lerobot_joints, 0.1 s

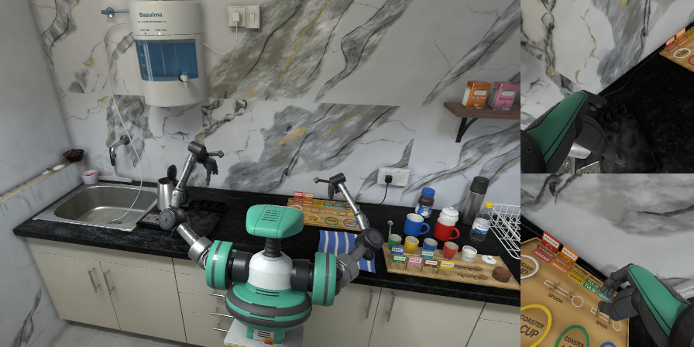R joints 111 40 -59 78 58 -82 31, 727 -231 124, 15 0 -99, 99 0 15, 15, tips 15 32 125, 24 62 126, 7 62 125, -10 41 66, -22 39 59. L joints 144 61 -61 85 86 -115 22, 491 365 307, 0 0 -100, -100 0 0, 96, tips 15 12 123, 21 -106 124, 4 -106 125, -13 -107 122, -28 -104 102. Torso joints 88. Base. Camera -796 -144 1010, 88 18 -45, 20 -98 -1
{"right_j1.pos": 111.2, "right_j2.pos": 40.3, "right_j3.pos": -59.1, "right_j4.pos": 78.5, "right_j5.pos": 58.1, "right_j6.pos": -82.2, "right_j7.pos": 30.9, "right_grip.pos": 15, "right_thumb_x.pos": 15.1, "right_thumb_y.pos": 32.3, "right_thumb_z.pos": 124.9, "right_index_x.pos": 23.6, "right_index_y.pos": 62.0, "right_index_z.pos": 125.8, "right_middle_x.pos": 6.5, "right_middle_y.pos": 61.6, "right_middle_z.pos": 125.4, "right_ring_x.pos": -9.6, "right_ring_y.pos": 40.7, "right_ring_z.pos": 66.0, "right_little_x.pos": -21.6, "right_little_y.pos": 39.2, "right_little_z.pos": 59.4, "left_j1.pos": 143.8, "left_j2.pos": 61.5, "left_j3.pos": -61.3, "left_j4.pos": 85.0, "left_j5.pos": 85.6, "left_j6.pos": -114.9, "left_j7.pos": 22.2, "left_grip.pos": 100, "left_thumb_x.pos": 15.1, "left_thumb_y.pos": 12.0, "left_thumb_z.pos": 123.1, "left_index_x.pos": 21.1, "left_index_y.pos": -105.7, "left_index_z.pos": 124.2, "left_middle_x.pos": 4.0, "left_middle_y.pos": -106.2, "left_middle_z.pos": 125.3, "left_ring_x.pos": -12.5, "left_ring_y.pos": -106.9, "left_ring_z.pos": 121.5, "left_little_x.pos": -28.1, "left_little_y.pos": -104.4, "left_little_z.pos": 102.2, "t1.pos": 88.4, "forward.pos": 0.0, "left.pos": 0.0, "turn_left.pos": 0.0}

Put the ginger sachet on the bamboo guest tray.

{"right_j1.pos": 108.5, "right_j2.pos": 49.9, "right_j3.pos": -55.7, "right_j4.pos": 86.5, "right_j5.pos": 62.2, "right_j6.pos": -84.5, "right_j7.pos": 29.0, "right_grip.pos": 15, "right_thumb_x.pos": 15.1, "right_thumb_y.pos": 32.1, "right_thumb_z.pos": 124.9, "right_index_x.pos": 23.6, "right_index_y.pos": 62.1, "right_index_z.pos": 125.8, "right_middle_x.pos": 5.8, "right_middle_y.pos": 62.3, "right_middle_z.pos": 125.5, "right_ring_x.pos": -9.6, "right_ring_y.pos": 40.8, "right_ring_z.pos": 65.5, "right_little_x.pos": -21.3, "right_little_y.pos": 38.6, "right_little_z.pos": 58.7, "left_j1.pos": 143.8, "left_j2.pos": 61.5, "left_j3.pos": -61.3, "left_j4.pos": 85.0, "left_j5.pos": 85.6, "left_j6.pos": -114.9, "left_j7.pos": 22.2, "left_grip.pos": 100, "left_thumb_x.pos": 15.1, "left_thumb_y.pos": 12.0, "left_thumb_z.pos": 123.1, "left_index_x.pos": 21.1, "left_index_y.pos": -105.7, "left_index_z.pos": 124.2, "left_middle_x.pos": 4.0, "left_middle_y.pos": -106.2, "left_middle_z.pos": 125.3, "left_ring_x.pos": -12.5, "left_ring_y.pos": -106.9, "left_ring_z.pos": 121.5, "left_little_x.pos": -28.1, "left_little_y.pos": -104.4, "left_little_z.pos": 102.2, "t1.pos": 88.4, "forward.pos": 0.0, "left.pos": 0.1, "turn_left.pos": 0.0}
